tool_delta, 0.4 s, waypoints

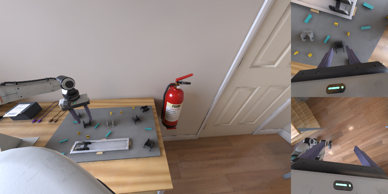R 463 266 -53, 0 100 0, 85 0 -52, 128. L -379 499 428, 1 100 -1, -89 0 -45, 54. Base. Head 31 37. Camera 559, 0 60 80, 100 0 0

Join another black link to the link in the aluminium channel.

R500500500 L499499528500499500500 B500500500
